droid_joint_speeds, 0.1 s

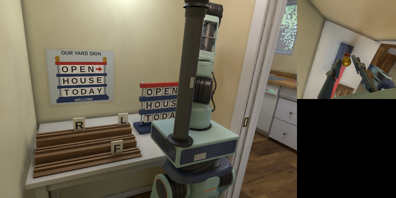R joints 44 28 18 80 -8 74 -153, 487 -282 349, 0 0 -100, -79 -61 0, 42. Torso joints 435. Base. Camera -571 482 572, 87 -39 -30, -39 -92 6

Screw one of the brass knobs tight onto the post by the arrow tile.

[0.02, 0.01, 0.03, 0.00, -0.01, 0.01, -0.22, 0.69, 0.000, 0.000, 0.000, 0.00]
